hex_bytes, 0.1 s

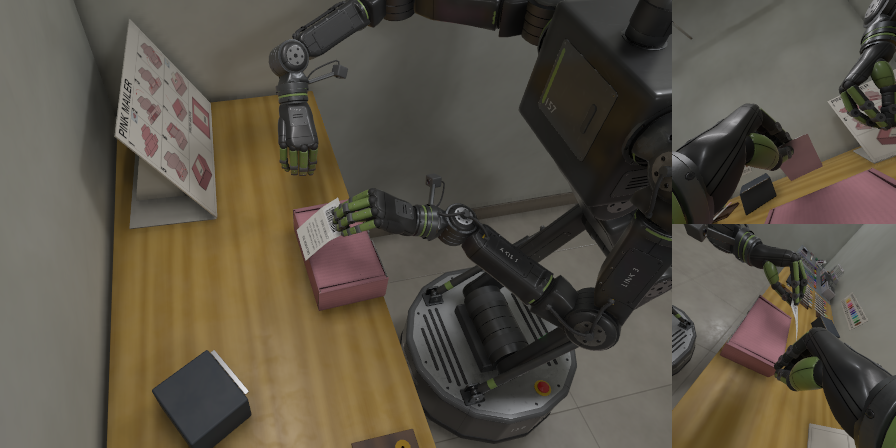R -32 776 797, 3 99 -10, 19 -11 -98, 0, tips 15 41 124, 21 51 126, 4 49 125, -12 51 122, -28 53 109. L 35 747 643, -90 43 3, 43 89 13, 0, tips 15 -39 124, 22 -50 125, 4 -49 125, -12 -45 120, -27 -49 109. Base. Camera 1680, 3 77 64, 100 -4 0

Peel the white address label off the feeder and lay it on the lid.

800800800800800800FFF8008008008008008008008008008008008008008008008D384B7AB82085980FFFF800800800800800800800800800800800800800800800800800800
